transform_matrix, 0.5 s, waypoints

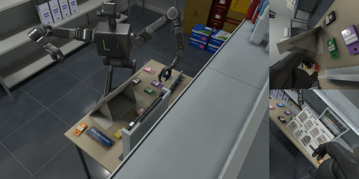R 408 -316 346, 2 8 -100, 27 96 8, 30, tips 15 37 124, 21 83 125, 0 83 126, -9 33 67, -19 34 61. L 305 463 151, 58 8 -81, -8 100 4, 24, tips 18 -53 119, 21 -95 125, 4 -89 126, -10 -33 67, -20 -34 60. Base. Camera 1530 379 1279, -69 -9 -71, -13 99 0
right matrix: -0.961 0.275 0.022 0.408 0.276 0.958 0.078 -0.316 0.000 0.081 -0.997 0.346; gripper: 0.030; thumb: 0.015 0.037 0.124; index: 0.021 0.083 0.125; middle: 0.000 0.083 0.126; ring: -0.009 0.033 0.067; little: -0.019 0.034 0.061
left matrix: -0.807 -0.083 0.584 0.305 -0.041 0.996 0.084 0.463 -0.589 0.044 -0.807 0.151; gripper: 0.024; thumb: 0.018 -0.053 0.119; index: 0.021 -0.095 0.125; middle: 0.004 -0.089 0.126; ring: -0.010 -0.033 0.067; little: -0.020 -0.034 0.060
base: 0.000 0.000 0.000

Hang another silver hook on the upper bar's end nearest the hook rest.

right matrix: -0.961 0.275 0.020 0.408 0.276 0.958 0.078 -0.316 0.002 0.080 -0.997 0.346; thumb: 0.015 0.038 0.124; index: 0.022 0.083 0.125; ring: -0.009 0.032 0.068; little: -0.019 0.034 0.060
left matrix: -0.896 0.390 0.214 0.244 0.367 0.920 -0.139 0.510 -0.252 -0.046 -0.967 0.109; thumb: 0.018 -0.052 0.119; index: 0.022 -0.094 0.126; middle: 0.004 -0.090 0.125; ring: -0.010 -0.032 0.067; little: -0.019 -0.035 0.060
